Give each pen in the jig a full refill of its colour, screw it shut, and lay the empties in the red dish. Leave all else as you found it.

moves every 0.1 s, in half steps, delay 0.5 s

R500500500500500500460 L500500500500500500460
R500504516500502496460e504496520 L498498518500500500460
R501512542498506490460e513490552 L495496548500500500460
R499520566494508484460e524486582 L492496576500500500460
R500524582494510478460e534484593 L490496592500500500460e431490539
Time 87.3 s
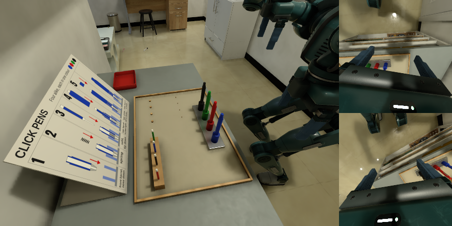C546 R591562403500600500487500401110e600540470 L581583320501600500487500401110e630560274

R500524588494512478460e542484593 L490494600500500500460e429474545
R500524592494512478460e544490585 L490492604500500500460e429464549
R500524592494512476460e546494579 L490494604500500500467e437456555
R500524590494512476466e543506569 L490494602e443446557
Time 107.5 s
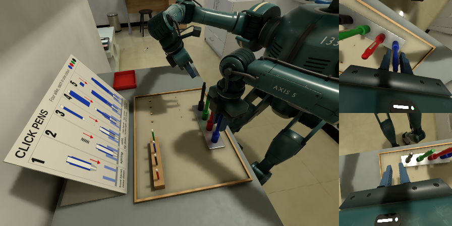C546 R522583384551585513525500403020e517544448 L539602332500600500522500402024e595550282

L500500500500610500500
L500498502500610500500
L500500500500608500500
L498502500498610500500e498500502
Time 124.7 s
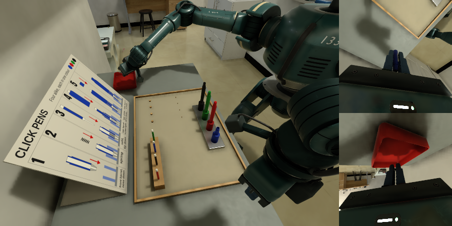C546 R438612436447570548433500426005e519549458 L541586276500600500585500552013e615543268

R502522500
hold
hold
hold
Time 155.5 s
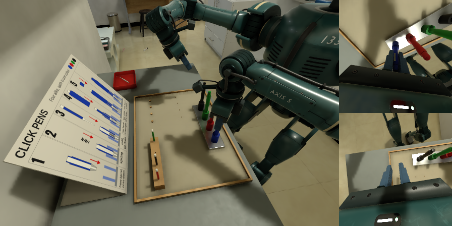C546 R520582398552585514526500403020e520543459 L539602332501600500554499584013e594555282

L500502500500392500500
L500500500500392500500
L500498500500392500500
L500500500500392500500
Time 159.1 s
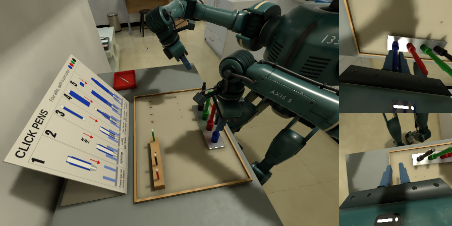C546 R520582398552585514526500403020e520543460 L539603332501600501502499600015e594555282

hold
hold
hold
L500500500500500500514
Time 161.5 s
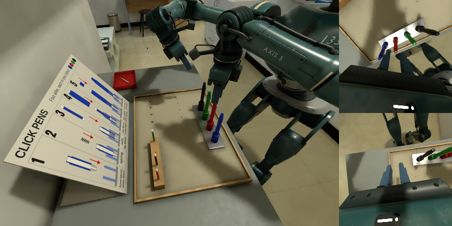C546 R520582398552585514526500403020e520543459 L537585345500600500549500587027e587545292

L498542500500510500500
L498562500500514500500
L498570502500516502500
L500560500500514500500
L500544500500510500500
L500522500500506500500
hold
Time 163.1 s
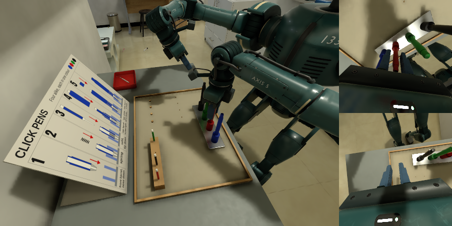C546 R520582398552585514526500403020e520543460 L537603346500600500561500579026e587556291

L498498500500390500500e498492504
L498498500500390500500
L498498500500392500500
L498498500500390502500
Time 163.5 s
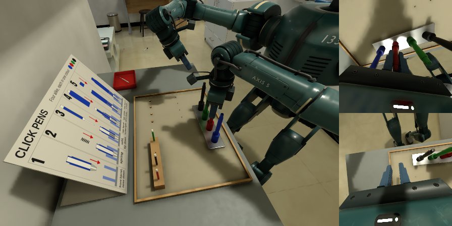C546 R520582398551585514526500403020e520543460 L537603346500600500527500596014e587555290

L498498500500392502500
L498498500500392500500e500492500
L498498500500392500500
L500500500500390502500
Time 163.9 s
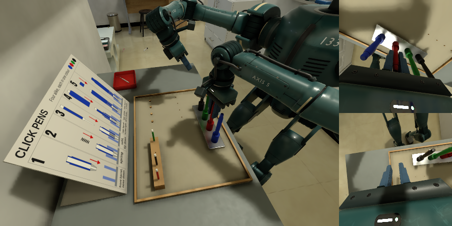C546 R520583398552585514526500403020e520544459 L537603346501600500448500585013e587554291

L500500500500390502500
L498500500500390500500e502492498
L498500500500390500500
L498500500500392502500
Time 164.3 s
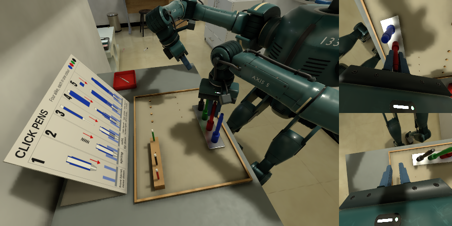C546 R520582398552585514526500403020e520543459 L537603346501600500402501520013e587554291

L498500500500392502500
L498500500500390502500e502490500
L498500500500390502500
L498498500500390502500
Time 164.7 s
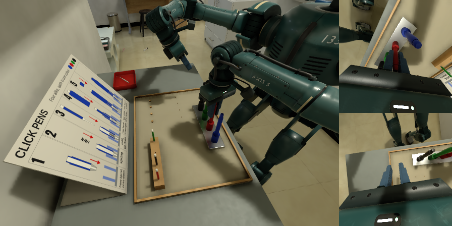C546 R520582398552585514526500403020e520543460 L537602346501600500419501441013e587553291

L498498500502390502500
L498498500500390502500
L498498500500390502500e502490498
L498498500500392502500
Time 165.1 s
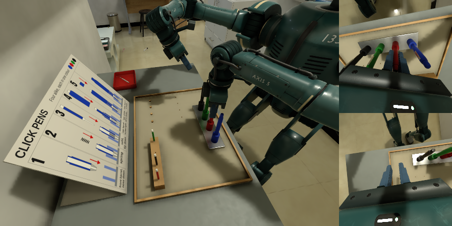C546 R520583398551585514526500403020e520543460 L537602346501600500488500401013e587552291

L498500500500390502500
L498500500500390502500
L498500500500390502500e502486500
L498500500500398502500
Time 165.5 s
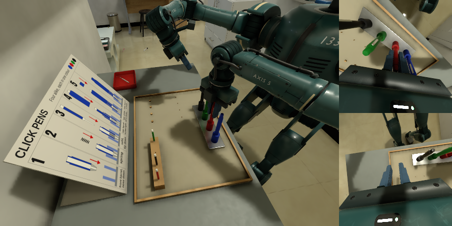C546 R520582398551585514526500403020e520544459 L537602346501600500565500424013e587552291

L498500500500438502500
L498500500500478502500
hold
L498500500500500502500
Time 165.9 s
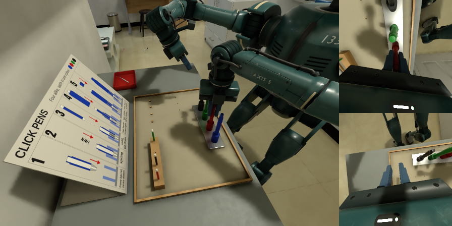C546 R520582398552585514526500403020e520543459 L537602346501600500600499496013e587550291

hold
L498500500500508502515
L498500500500548502511
L500500500500590500500
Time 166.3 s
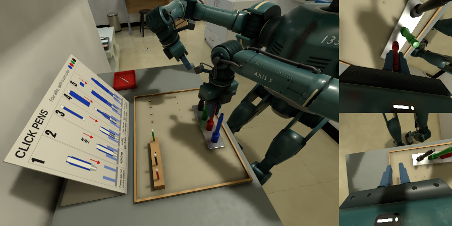C546 R520582398552585514526500403020e520543460 L537602346500600500590500544013e588549291

L502500500500608500500
L500500500500610500500e500502500
L500500500498610500500
L500500500498610500500
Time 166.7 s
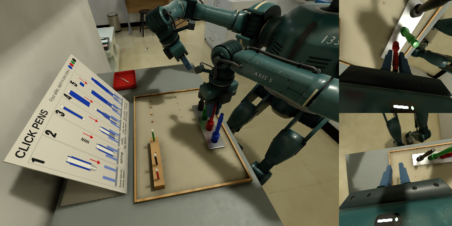C546 R519582398552585514526500403020e520543460 L537602346500600500592500538023e588549291

L502502500500610498500
L500500500500610498500
L500500500500610500500e500498500
L500500500500612500500
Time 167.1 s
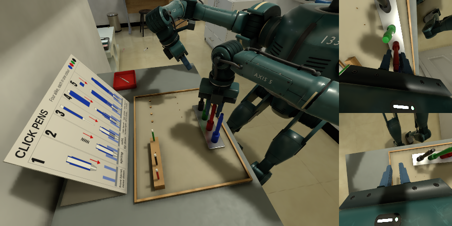C546 R520582398552585514526500403020e520543459 L537602346500600500592501460024e588550290

L500500500500610500500
L500500500498610500500
L500500500498610500500
L500500500500610500500e498500502
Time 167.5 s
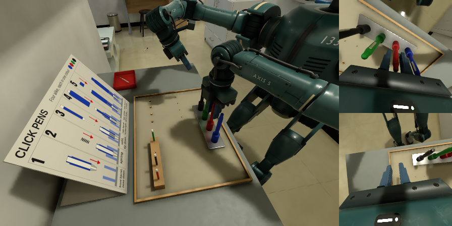C546 R519582398552585514526500403020e520543459 L537602346500600501533501405024e587552290

L500500500500610500500
L500500500500610500500
L500500500500612500500
L500500500498612500500e502498498
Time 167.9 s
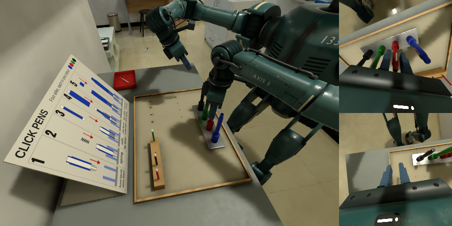C546 R520582398552585514526500403020e520543459 L537602346500600500452500412024e587553290

L500500500498610500500
L500500500500610500500
L500502500500610500500
L500500500500610500500e500498500
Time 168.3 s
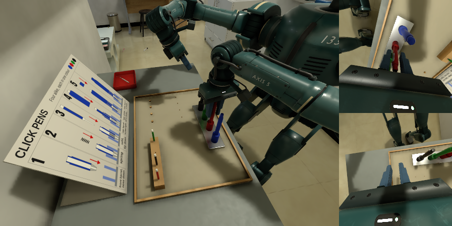C546 R520582398552585514526500403020e520543459 L537602346501600500403501477024e587554291

L500500500498610500500
L500500500498610500500
L500500500500612500500
L500500500500610500500
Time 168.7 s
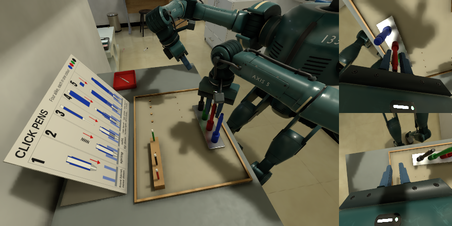C546 R520582398552585514526500403020e520543460 L537602346500600500417500556024e587554291

L500500500500610500500e500498500
L500500500500602500500
L500498498500564500500
L500500500
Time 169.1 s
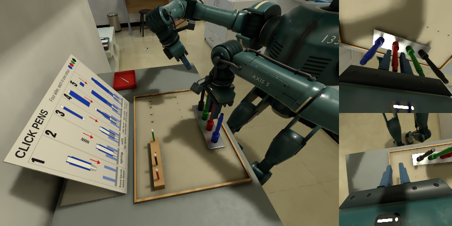C546 R520582398552585514526500403020e520543460 L537602346500600500487500599024e587555291

hold
hold
L500500500500494500485
L500500500500482500500
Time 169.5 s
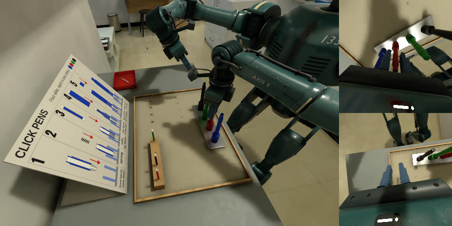C546 R519582398552585514526500403020e520543460 L537602346500600500559500581024e587555290

L500500500500446500500
L500500500500410500500
L500500500500394500500e502492498
L500500500500392500495
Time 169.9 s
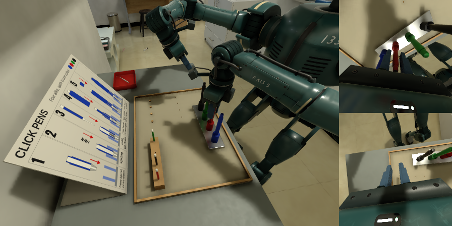C546 R519582398552585514526500403020e520543460 L537602346500600500562500579024e587555290

L500500500500392500500
L500500500500392500500
L500500500500390500500e502494498
L500500500500390500500
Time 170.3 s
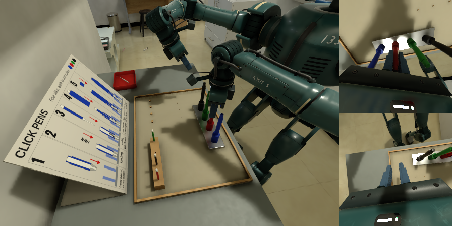C546 R520582398552585514526500403020e520543460 L537602346500600500518500598013e587556291

L500500500500390500500
L500500502500390500500
L500500502502390502500e502496498
L500500502502390502500
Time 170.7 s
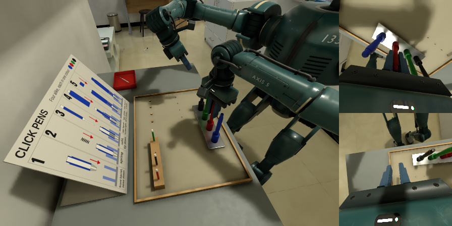C546 R520582398552585514526500403020e520543460 L537602346500600500440500580013e587555291

L498500502502392500500
L498500502502392500500e502494498
L498500502500390502500
L498500502500390502500
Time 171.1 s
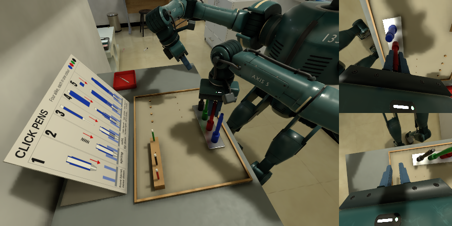C546 R520582398552585514526500403020e520542460 L537602346501600499401501510013e587554291

L498500500502390502500
L498500500502390502500e504492496
L498500500502390502500
L498500500500390502500
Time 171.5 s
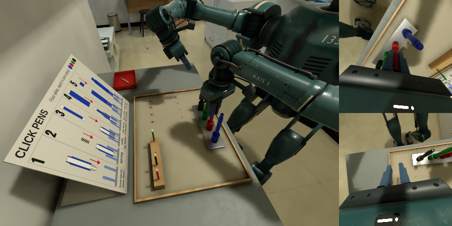C546 R520582398551585514526500403020e520543460 L537602346501600500425501434013e587553291

L498500500500390502500
L498500500500390502500e502494498
L498500500500390502500
L498500500500390502500
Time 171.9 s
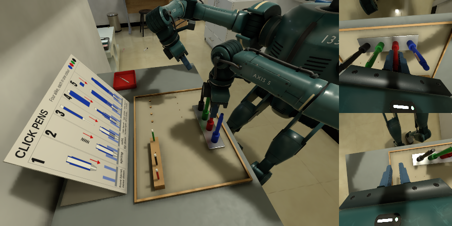C546 R520582398552585514526500403020e520543460 L537602346501600500508500400013e587552291

L498500500500392502500e502488500
L498500498500390502500
L498500498500390502500
L498500498500398502500
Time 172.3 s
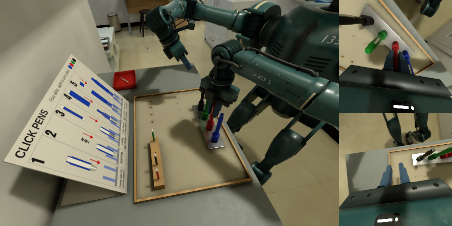C546 R520582398551585514526500403020e520543460 L537602346501600500572500431013e587551291

L498500500500436502500
hold
hold
hold
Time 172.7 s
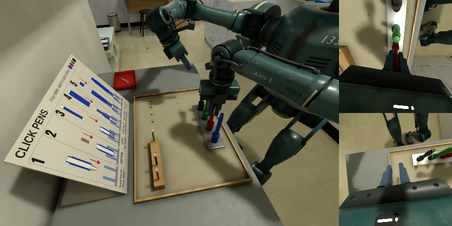C546 R520582399552585514526500403020e520543460 L537602346500600500600500506013e588549291

L498500500500546500514
L498500500500592500511e500500500
L502500500500608500500
L502500500498610500500
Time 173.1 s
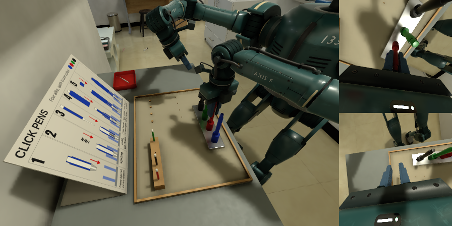C546 R520582398551585514526500403020e520543460 L537602346500600500590500544013e588549291

L500500500500610500500
L500500500500612500500
L500500498500610500500e500498500
L500500500500610500500
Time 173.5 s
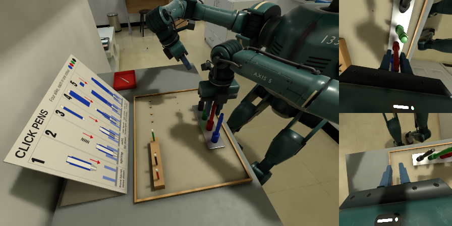C546 R519582398552585514526500403020e520543459 L537602346500600500600500501024e587549291

L500500500500610500500
L500500500498610500500
L500500500498610500500
L500500500500610500500e500500500
